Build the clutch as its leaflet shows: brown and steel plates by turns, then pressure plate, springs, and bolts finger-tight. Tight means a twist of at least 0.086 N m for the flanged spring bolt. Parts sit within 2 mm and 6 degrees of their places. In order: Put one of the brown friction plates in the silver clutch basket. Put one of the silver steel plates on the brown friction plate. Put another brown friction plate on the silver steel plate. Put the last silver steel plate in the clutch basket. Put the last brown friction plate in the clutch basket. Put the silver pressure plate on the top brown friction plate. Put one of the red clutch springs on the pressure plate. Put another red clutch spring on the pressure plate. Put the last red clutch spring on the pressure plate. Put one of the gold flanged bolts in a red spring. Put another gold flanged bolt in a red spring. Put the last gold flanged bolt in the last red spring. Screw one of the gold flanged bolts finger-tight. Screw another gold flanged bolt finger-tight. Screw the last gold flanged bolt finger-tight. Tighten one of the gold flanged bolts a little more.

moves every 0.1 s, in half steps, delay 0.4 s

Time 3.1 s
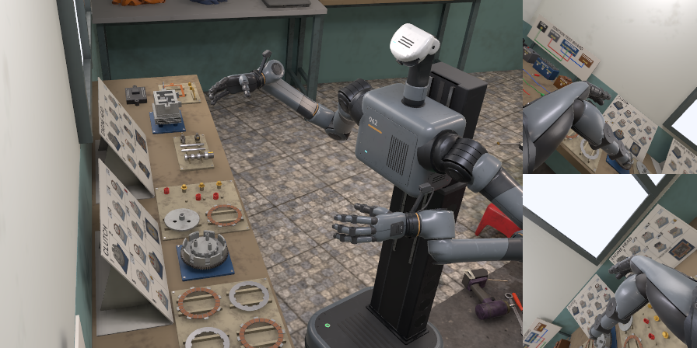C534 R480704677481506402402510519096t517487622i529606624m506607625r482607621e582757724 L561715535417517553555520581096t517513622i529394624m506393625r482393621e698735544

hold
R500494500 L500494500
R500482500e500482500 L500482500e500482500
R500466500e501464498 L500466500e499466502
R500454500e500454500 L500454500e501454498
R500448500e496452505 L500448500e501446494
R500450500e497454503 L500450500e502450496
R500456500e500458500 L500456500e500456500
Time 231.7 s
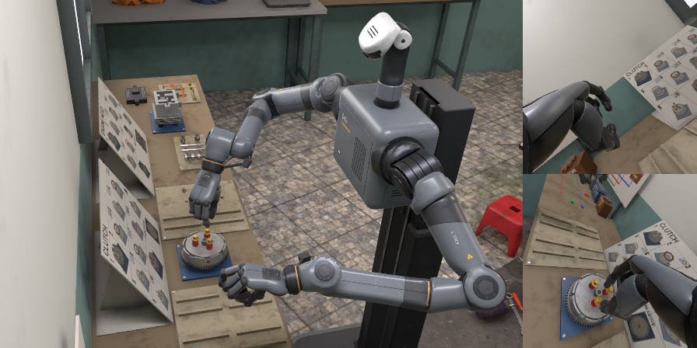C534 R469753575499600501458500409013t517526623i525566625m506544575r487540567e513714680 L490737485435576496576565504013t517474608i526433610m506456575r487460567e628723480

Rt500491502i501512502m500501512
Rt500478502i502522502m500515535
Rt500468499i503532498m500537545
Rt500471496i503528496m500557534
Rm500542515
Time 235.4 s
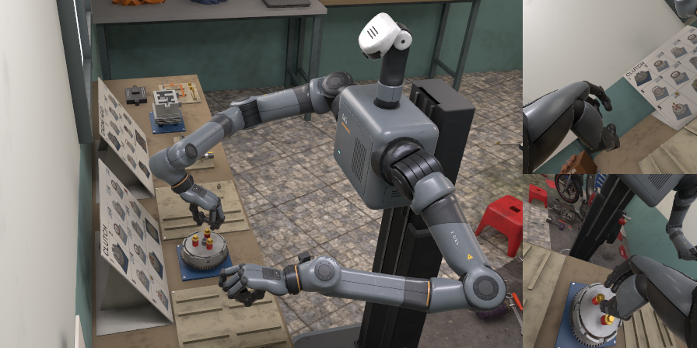C534 R469757575500600500599500486024t517526623i525567625m506567625r487540567e495705647 L490736485435576496576565504013t517474608i526433610m506456575r487460567e628723480

R500506500502480500500e498484484
R500502500500488500500
R500500500
hold
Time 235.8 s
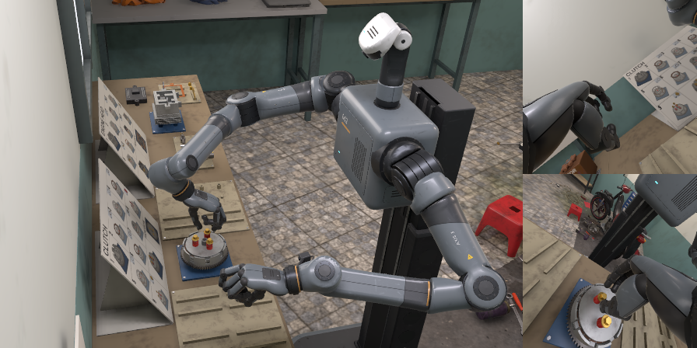C534 R469759575501600500599499516024t517526623i525567625m506567625r487540567e493699640 L490736485435576496576565504013t517474608i526433610m506456575r487460567e628723480

hold
R498506502500500496500m500499500e499494492
R496512504503498490500t500505499i500497499m500497499r500500499e500492480
R498512504t500501501i500498500m500498500r500500499
R500510500500500498500t500503501i500496500m500495500r500500501
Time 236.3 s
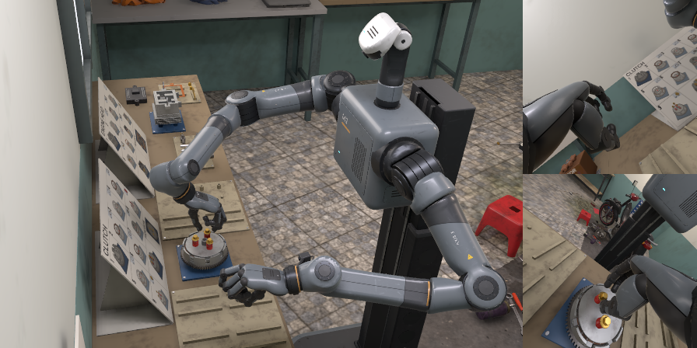C534 R469759575500600500597499523024t517526623i525567625m506567625r487540567e492697638 L490737485435576496576565504013t517474608i526433610m506456575r487460567e628723480

R500506500500502500500t500502501r500500501
Rt500505500i500496500m500495500
R500500502500502500500t500505500i500496500m500495500
Rt500505500i500496500m500495500
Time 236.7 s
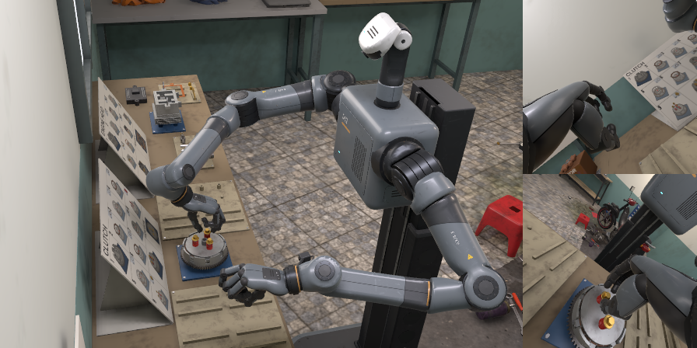C534 R468761576505600501597495524021t517528623i525565624m506565624r487540566e492696635 L490737485435576496575565504013t517474608i526433610m506456575r487460567e628723480

R500500500500502500500t500505500i500495500m500500499
R500500500500506500500t500500499i500495500m500500499
R500502502500524500500i500495500
R500500502500546500500t500506498i500498499m500497499r500500499
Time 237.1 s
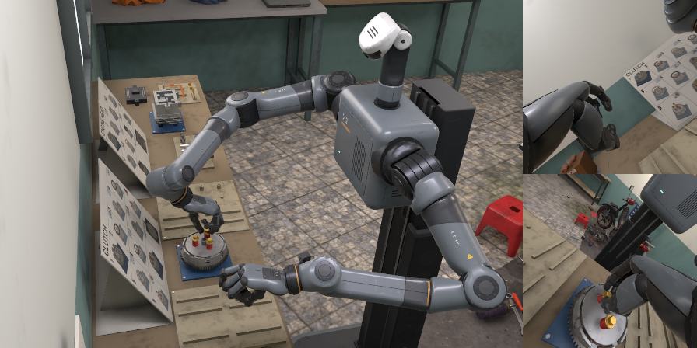C534 R468762576505600501597495523011t517533624i525561624m506560625r487540567e492696635 L490736485435576496575565504013t517474608i526433610m506456575r487460567e628723480

R502500502500576500500t501510498i500497498m500495498r500500498e504506569
R502500502500604500500t501508499m500496499r500500497
R504500502498614500500t501508498r500500497e521500618
R504500502498616500500t501508498i500496499m500495498r500500497
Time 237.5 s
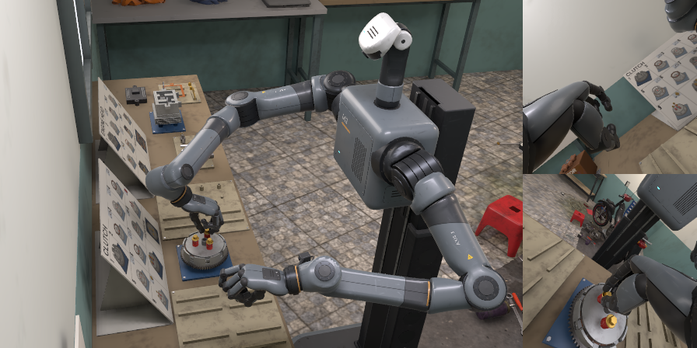C534 R468762576505600501599495514008t517534623i524557625m506560625r487540567e492697637 L490737485435576496576565504013t517474608i526433610m506456575r487460567e628723480

R504500500498616498500t501509497e538482612
R504500500500614498500t501510497i500495498m500493497r500501498e537462596
R504500498500596500500t501511497i500494498r500501498
R504500498498574500500
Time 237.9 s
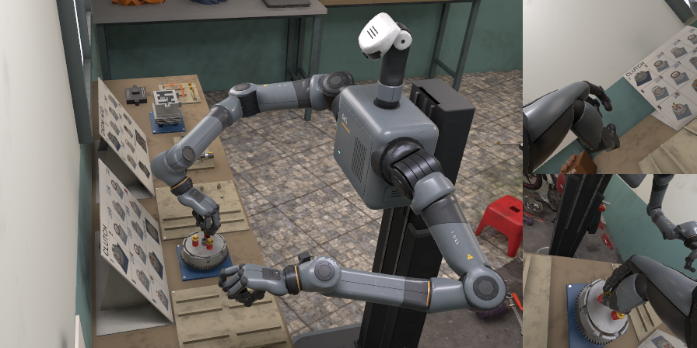C534 R468762576504600499590496456006t517537623i524557624m506560625r487540565e495697657 L490737485435576496576565504013t517474608i526433610m506456575r487460567e628723480

R502500500498564500500t501513496i499493498m500492497r500501498e517472532
R504500498498564500500t501514495i499492497m500491496
R504500496500564500500
R504500496500564498500t502516494i499491496m500489495r500500499
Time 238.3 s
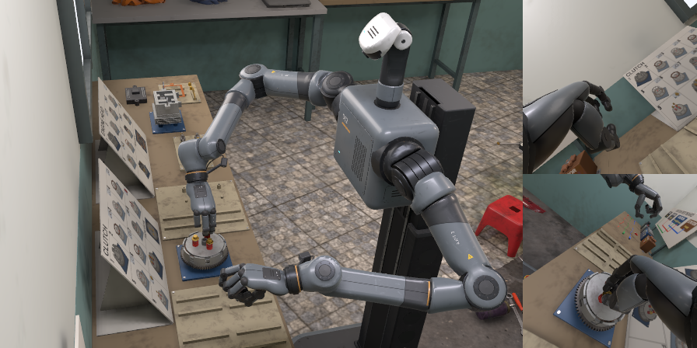C534 R469762576501600496518496402005t517537623i524557624m506560625r487541561e502691677 L490736485435576496575565504013t517474608i526433610m506456575r487460567e628723480

R504500496500568500500
R502500496500586500500t502518493i499490496r500500498
R502500496500604500500
R500500496500614500500t502519493i499488496m500488495r500501498e488578435
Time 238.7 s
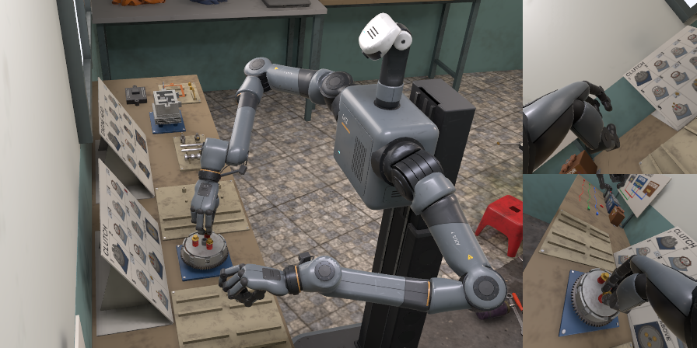C534 R469762576498600496468496405004t517538623i524557625m506560625r487542560e506691683 L490737485435576496575565504013t517474608i526433610m506456575r487460567e628723480

R498500496500614500500
R498500496502596500500
R498500498502572498500e487540424
R498500500502540498500
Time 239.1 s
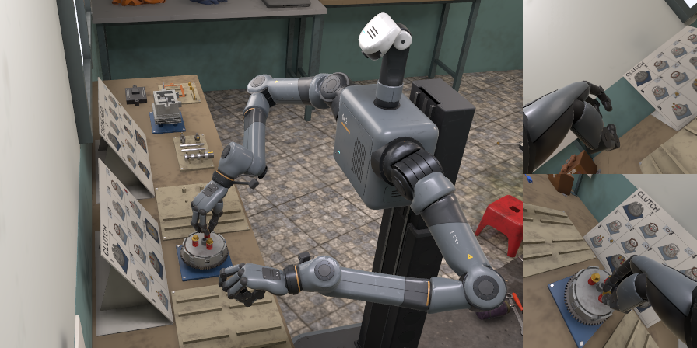C534 R469762576496600497417495444004t517538623i524557625m506560625r487542558e509706680 L490736485435576496576565504013t517474608i526433610m506456575r487460567e628723480

R500500500502514500500
hold
hold
Rt502516494i499492497m500491496
